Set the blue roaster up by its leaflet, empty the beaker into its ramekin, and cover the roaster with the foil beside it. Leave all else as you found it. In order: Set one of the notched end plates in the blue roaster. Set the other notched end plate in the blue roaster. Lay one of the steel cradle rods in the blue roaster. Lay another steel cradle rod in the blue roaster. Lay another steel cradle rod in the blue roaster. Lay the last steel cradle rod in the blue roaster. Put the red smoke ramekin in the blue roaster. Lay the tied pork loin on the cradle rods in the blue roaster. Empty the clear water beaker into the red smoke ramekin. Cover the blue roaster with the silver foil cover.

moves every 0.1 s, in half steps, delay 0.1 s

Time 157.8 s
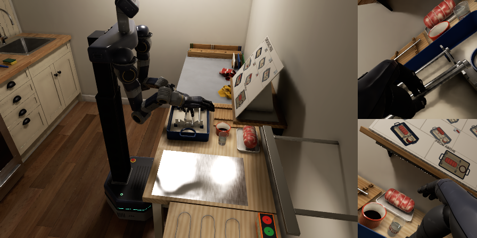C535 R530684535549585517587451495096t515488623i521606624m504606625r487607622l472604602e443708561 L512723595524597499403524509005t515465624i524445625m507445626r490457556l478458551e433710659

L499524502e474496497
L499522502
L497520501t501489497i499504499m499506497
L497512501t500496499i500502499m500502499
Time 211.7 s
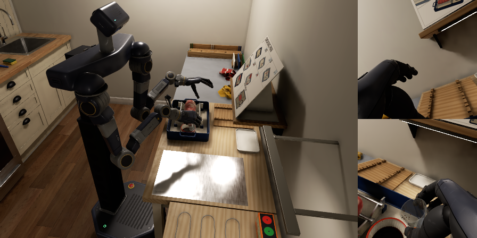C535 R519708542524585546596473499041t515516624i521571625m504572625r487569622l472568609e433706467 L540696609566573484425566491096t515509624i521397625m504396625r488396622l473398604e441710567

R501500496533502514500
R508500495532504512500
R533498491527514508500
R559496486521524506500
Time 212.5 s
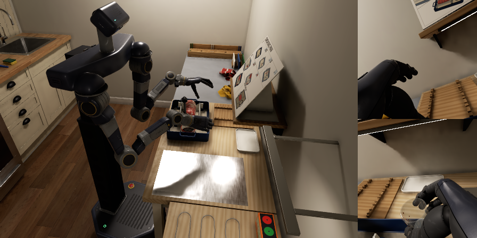C535 R538706539531566568594490467041t515516624i521571625m504572625r487569622l472568609e437705468 L541696609566573484425566491096t515509624i521397625m504396625r488396622l473398604e441710567

R565510486513534500500
R559524484513536500500e530486522
R558542481513536500500
R554558480513534500500
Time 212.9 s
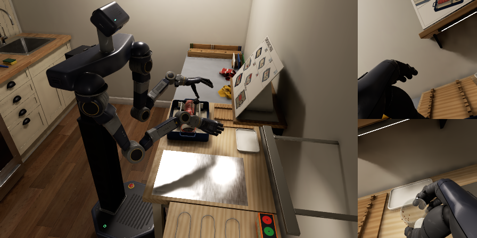C535 R554710536548560564582495442041t515516624i521571625m504572625r487569622l472568609e445702472 L540696610566573484425566491096t515509624i521397625m504396625r488396622l473398604e441709567

R540564483509526499500
R524564488506516500500
R509550493m500495499r501497499
R501534496t500509499i500497500m500496499r501498499
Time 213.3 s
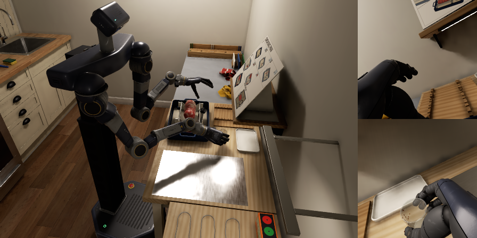C535 R563724533558556559571500430041t515516624i521571625m504572625r487569622l472568609e448700478 L541696610566573484425566491096t515509624i521397625m504396625r488396622l473398604e441709567

R497516497500502500500t500503500i500499500m500499500r500499500
Rt500499500i500501500m500501500r499501500l500501500
Rt500498500i500502500m500502500r500502500l500503500
Rt500497500i500503500m500504500r500504500l500504500
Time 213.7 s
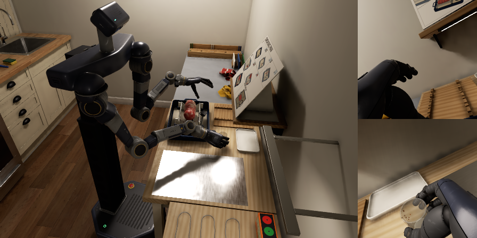C535 R563727532559556559571500429043t515514624i521572625m504573625r487570622l472569609e448700479 L540696609566573484425566491096t515509624i521397625m504396625r488396622l473398604e441709567

Rt500496500i500504500m500504500r500505500l500505500
R498498499t500490500i500514500m500513500r500514500l500518500
Ri500514500m500513500r500515500l500518499
Rt500495500r500513500
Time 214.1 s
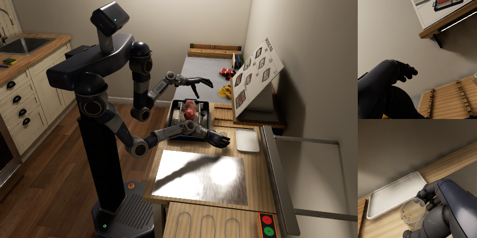C535 R563727532559556558571500429061t515507624i521582626m504583626r487581622l472584610e448700479 L540696609566573484425566491096t515509624i521397625m504396625r488396622l473398604e441709567

Ri500504500l500504499
hold
hold
hold
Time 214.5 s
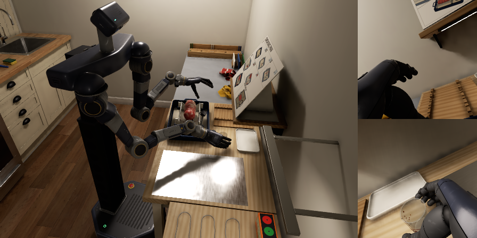C535 R563727532558556558571500429070t515504624i521589626m504589625r487590622l472591608e448700479 L540696610566573484425566491096t515509624i521397625m504396625r488396622l473398604e441709567

hold
hold
hold
hold
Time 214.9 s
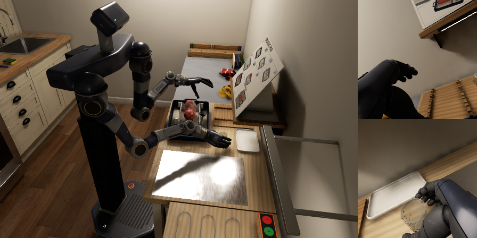C535 R563727532558556558571500429070t515504624i521589626m504589625r487590622l472591609e448700479 L540696609566573484425566491096t515509624i521397625m504396625r488396622l473398604e441709567

hold
hold
hold
hold
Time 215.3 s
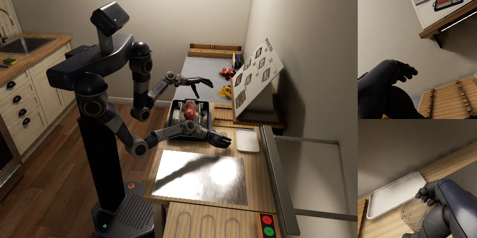C535 R563727532558556558571500429070t515504624i521589626m504589625r487590622l472591609e448700479 L540696609566573484425566491096t515509624i521397625m504396625r488396622l473398604e441709567

hold
hold
hold
hold
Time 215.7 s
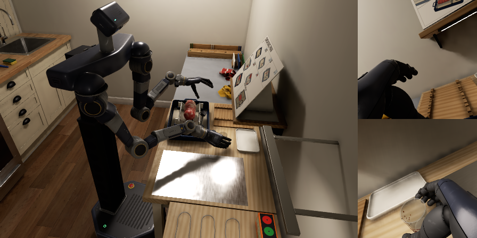C535 R563727532558556558571500429070t515504624i521589626m504589625r487590622l472591609e448700479 L540696609566573484425566491096t515509624i521397625m504396625r488396622l473398604e441709567

hold
hold
hold
hold
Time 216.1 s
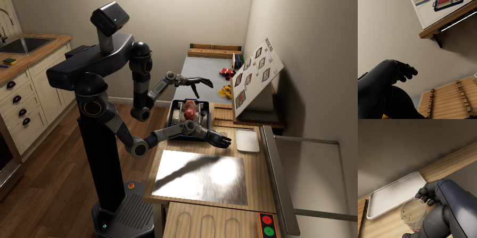C535 R563727532558556558571500429070t515504624i521589626m504589625r487590622l472591609e448700479 L540696609566573484425566491096t515509624i521397625m504396625r488396622l473398604e441709567

hold
hold
hold
hold
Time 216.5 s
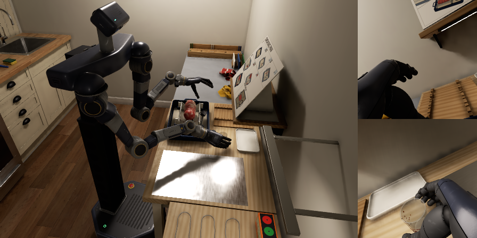C535 R563727532558556558571500429070t515504624i521589626m504589625r487590622l472591609e448700479 L540696609566573484425566491096t515509624i521397625m504396625r488396622l473398604e441709567

hold
hold
hold
hold
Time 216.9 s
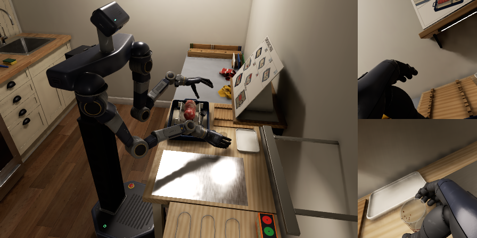C535 R563727532558556558571500429070t515504624i521589626m504589625r487590622l472591609e448700479 L540696609566573484425566491096t515509624i521397625m504396625r488396622l473398604e441709567

hold
hold
hold
hold
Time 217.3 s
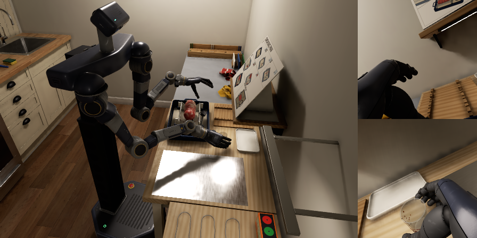C535 R563727532558556558571500429070t515504624i521589626m504589625r487590622l472591609e448700479 L540696609566573484425566491096t515509624i521397625m504396625r488396622l473398604e441709567

hold
hold
hold
hold
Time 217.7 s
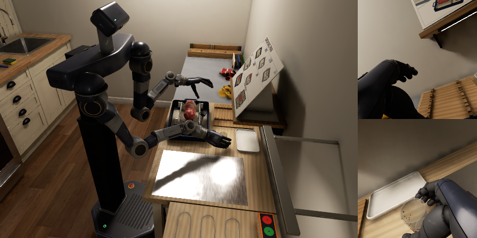C535 R563727532558556558571500429070t515504624i521589626m504589625r487590622l472591609e448700479 L540696609566573484425566491096t515509624i521397625m504396625r488396622l473398604e441709567

hold
hold
hold
hold
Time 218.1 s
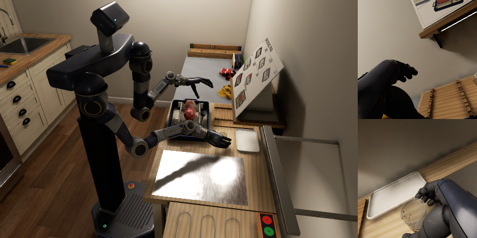C535 R563727532558556558571500429070t515504624i521589626m504589625r487590622l472591609e448700479 L540696609566573484425566491096t515509624i521397625m504396625r488396622l473398604e441709567

hold
hold
hold
hold
